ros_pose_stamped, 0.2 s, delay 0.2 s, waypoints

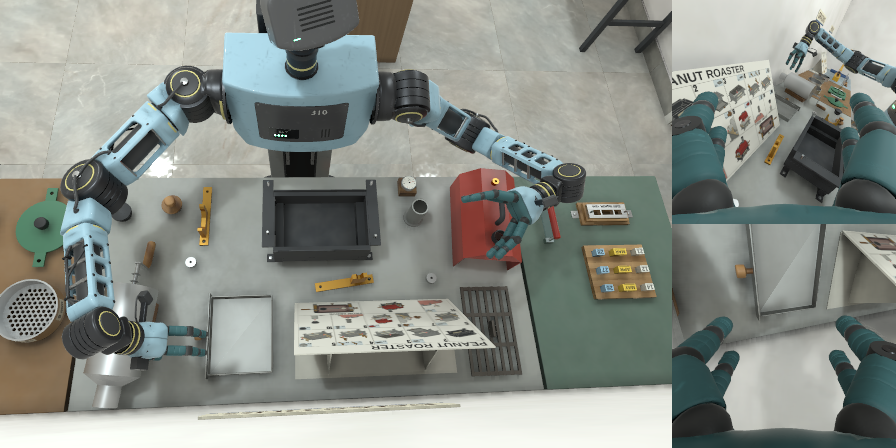R 577 -264 1043, 2 39 -92, -1 92 39, 91, tips 19 -53 131, 19 54 131, -19 54 132, -19 -54 132. L 366 382 1156, 41 -91 -7, -85 -41 32, 112, tips 19 66 131, 19 -66 131, -19 -66 131, -19 66 131. Base. Camera 676 -14 2026, -34 9 -93, 5 100 8
right_pose: {position: {x: 0.5768, y: -0.2637, z: 1.0426}, orientation: {x: -0.003, y: 0.980, z: 0.200, w: 0.013}}
right_gripper: {position: 0.0908}
right_thumb: {thumb_x: 0.0186, thumb_y: -0.0531, thumb_z: 0.1314}
right_index: {index_x: 0.0186, index_y: 0.0538, index_z: 0.1315}
right_middle: {middle_x: -0.0186, middle_y: 0.0538, middle_z: 0.1315}
right_ring: {ring_x: -0.0186, ring_y: -0.0537, ring_z: 0.1315}
left_pose: {position: {x: 0.3656, y: 0.3818, z: 1.1559}, orientation: {x: 0.671, y: -0.290, z: 0.505, w: 0.459}}
left_gripper: {position: 0.1117}
left_thumb: {thumb_x: 0.0186, thumb_y: 0.0661, thumb_z: 0.1310}
left_index: {index_x: 0.0186, index_y: -0.0662, index_z: 0.1310}
left_middle: {middle_x: -0.0186, middle_y: -0.0662, middle_z: 0.1310}
left_ring: {ring_x: -0.0186, ring_y: 0.0662, ring_z: 0.1310}
base: {forward: 0.0000, left: 0.0000, turn_left: 0.000}

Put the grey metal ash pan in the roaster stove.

right_pose: {position: {x: 0.5771, y: -0.2679, z: 0.9030}, orientation: {x: -0.004, y: 0.978, z: 0.208, w: -0.002}}
right_gripper: {position: 0.0459}
right_thumb: {thumb_x: 0.0186, thumb_y: -0.0309, thumb_z: 0.1312}
right_index: {index_x: 0.0186, index_y: 0.0306, index_z: 0.1314}
right_middle: {middle_x: -0.0186, middle_y: 0.0306, middle_z: 0.1314}
right_ring: {ring_x: -0.0186, ring_y: -0.0305, ring_z: 0.1314}
left_pose: {position: {x: 0.3650, y: 0.3815, z: 1.1562}, orientation: {x: 0.671, y: -0.290, z: 0.505, w: 0.458}}
base: {forward: -0.0001, left: -0.0002, turn_left: 0.001}
